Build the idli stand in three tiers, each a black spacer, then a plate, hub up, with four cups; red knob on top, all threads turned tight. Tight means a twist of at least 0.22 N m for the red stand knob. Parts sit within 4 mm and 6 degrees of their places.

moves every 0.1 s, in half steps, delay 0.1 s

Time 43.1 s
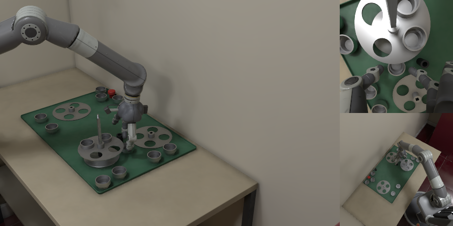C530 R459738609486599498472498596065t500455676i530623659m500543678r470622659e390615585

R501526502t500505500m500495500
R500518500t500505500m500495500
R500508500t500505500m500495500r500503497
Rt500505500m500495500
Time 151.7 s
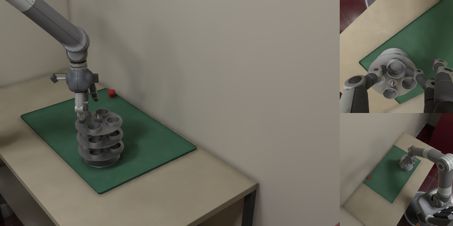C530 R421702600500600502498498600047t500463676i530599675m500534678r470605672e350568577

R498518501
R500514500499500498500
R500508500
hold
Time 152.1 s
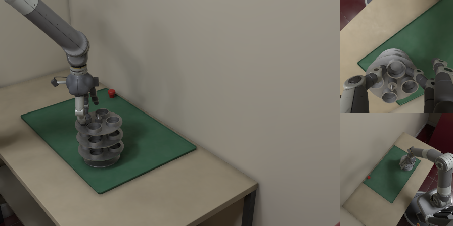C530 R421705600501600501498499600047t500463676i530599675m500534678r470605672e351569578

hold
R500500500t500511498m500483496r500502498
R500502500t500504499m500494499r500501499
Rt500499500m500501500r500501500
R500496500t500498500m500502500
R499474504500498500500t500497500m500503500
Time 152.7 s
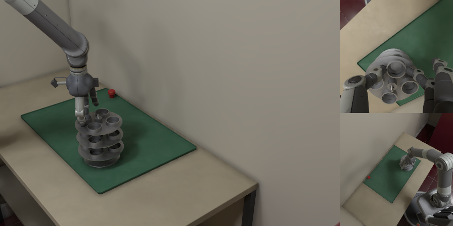C530 R421706600501600501498499600050t500462676i530599675m500536678r470603674e351569578

R500452515500494500500t500496500m500503500
R501442539499490498500t500495500i500513492m500505500r500510493
R503446566501486496500i500515491r500513491
R506464586501484496500i500515490r500513491
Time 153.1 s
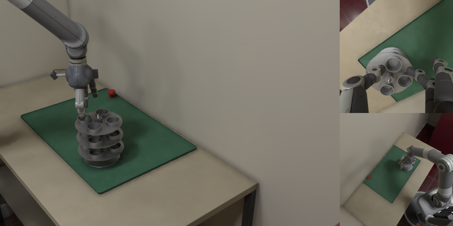C530 R421696607502600502492498600058t500458676i530605672m500539678r470609669e346566579

R506486598499484496500i500513491r500511491
R507506602499484496500i500511491
R505516603501482496500i500509493r500505496
R504522601503482495500r500505496
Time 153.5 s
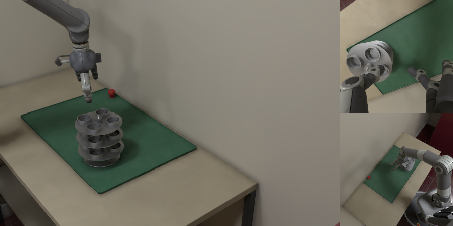C530 R422694628505600502480499598061t500456676i530621660m500541678r470619662e350569587

R506528598503484495500r500505496
R506532598501484496500i500501499r500503497
R504534599501484496500
R503536597503484495500
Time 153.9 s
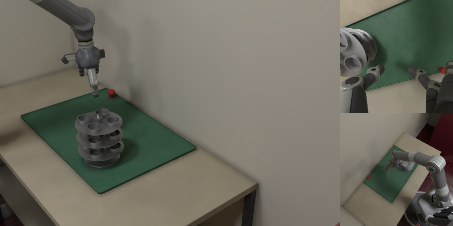C530 R424700650507600503467500595061t500456676i530624658m500541678r470624658e357576597

R505538596505482494500
R507540594503482495500
R505540594503484495500
R505540594505484494500
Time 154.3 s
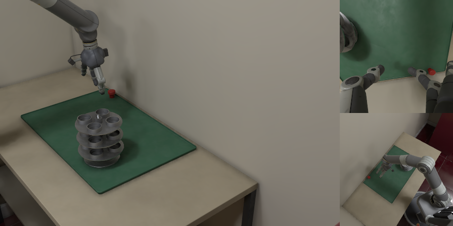C530 R425708671509599505455500589061t500456676i530624657m500541678r470625657e363586609

R505540594505482494500
R507542594503482495500
R507544594503484495500
R507542594505484494500
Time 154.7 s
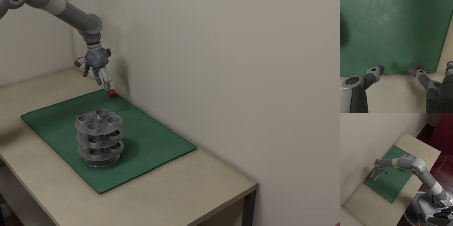C530 R426718692512599508444500583061t500456676i530624657m500541678r470625657e367600621

R506542592505484494500
R506544592505482494500
R506544592505482494500
R506542584505484494500
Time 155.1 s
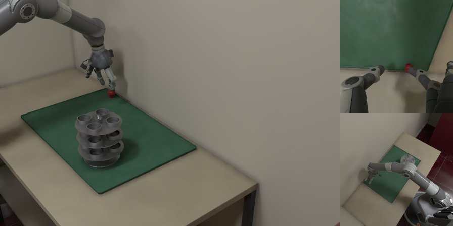C530 R427727713513598511434500575061t500456676i530624657m500541678r470625657e368618633

R506538569503488497500
R504532549503492497500
R505524530
R503510512
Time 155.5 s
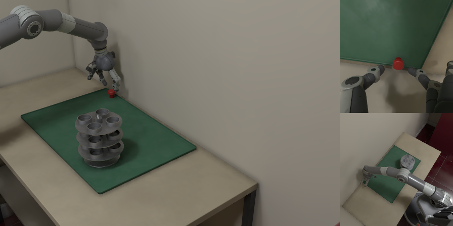C530 R428735727514598514428500570061t500456676i530624657m500541678r470625657e367632641

R501502502502498499500
hold
hold
R500510500t500504500m500496500
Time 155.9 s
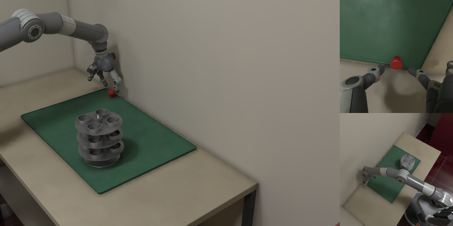C530 R428736728514598515428500569061t500456676i530624657m500541678r470625657e367633641

R500520500t500505500m500495500
R500526500m500495500
R500522500t500505500m500495500
R500518500t500505500m500495500
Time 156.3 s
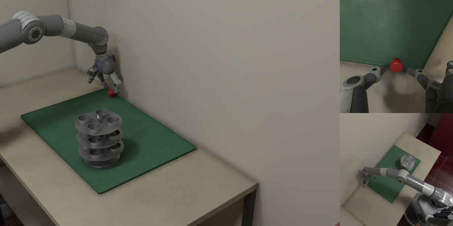C530 R428741728514598515428500569053t500460676i530624657m500537678r470625657e368636641

R500512500t500505500m500495500
Rt500505500m500495500
Rt500505500m500495500
Rt500505500m500495500
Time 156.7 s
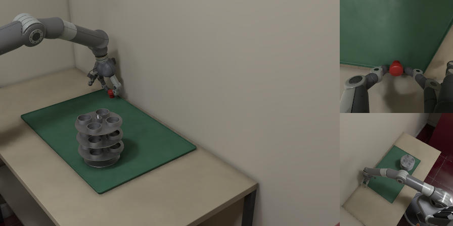C530 R428743728514598515428500569042t500466676i530624657m500531678r470625657e368637641

Rt500505500m500495500
Rt500505500m500495500
Rt500501500m500495500
Rt500510497i500497502m500484495r500497503
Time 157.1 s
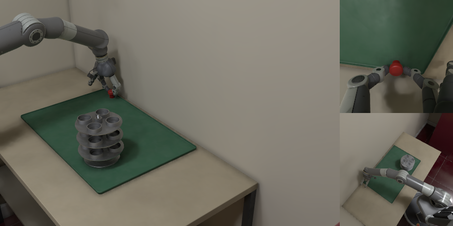C530 R428743728514598515428500569033t500470676i530624657m500526679r470625657e368637641

R501498496t500521492i500493506m500468486r500493506
R501484481t500530487i500493506m500457477r500493506
R501466462500498500500i500492506r500492506
R502454437500496500500t500530488i500492506m500457478r500492506
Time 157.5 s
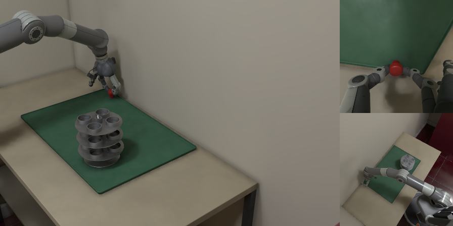C530 R428739724514598515427500569029t500472675i530617663m500524678r470618663e369630638

R505450417500496500500t500529488i500492506m500457477r500492506
R505452409500496500500i500492505r500492505
R504454407499494502500i500492505r500492505
R504454407499494502500i500492505r500492505
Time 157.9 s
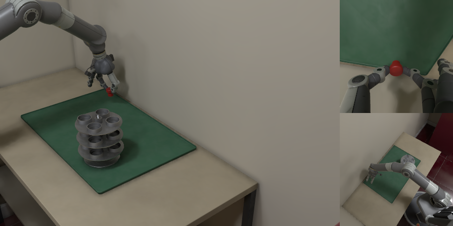C530 R429729705514598516425500566029t500472675i530607670m500524678r470607670e371610624

R504456407499494502500i500492505r500492505
R504458405498494501500
R504458405500494500500
R504458407501496502500
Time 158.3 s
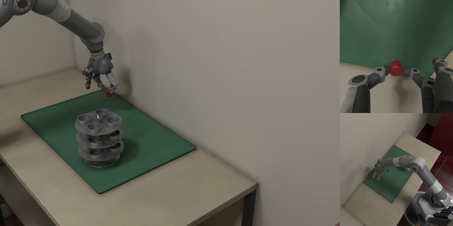C530 R430719684514598517422501562029t500472675i530599675m500524678r470600674e371595608

R504458407499496502500
R506458407498494501500
R504460407498494501500
R506460405499494502500
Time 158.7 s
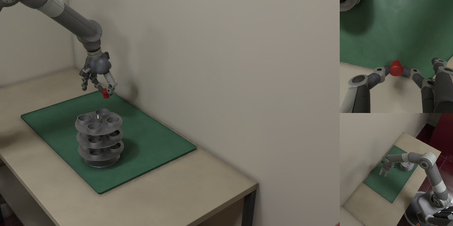C530 R431710664513598517419501559029t500472675i530599675m500524678r470600675e368584593

R506460407499494502500
R506460405e472464441
R504462405500496500500e469466444
R504462405501494502500
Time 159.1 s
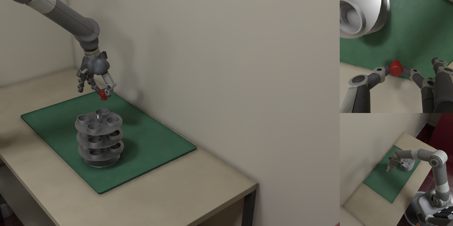C530 R432702643513598517417501556029t500472675i530599675m500524678r470600675e362576579

R506464405499494502500
R507466402498494501500
R505468403500494500500
R503470403501496502500
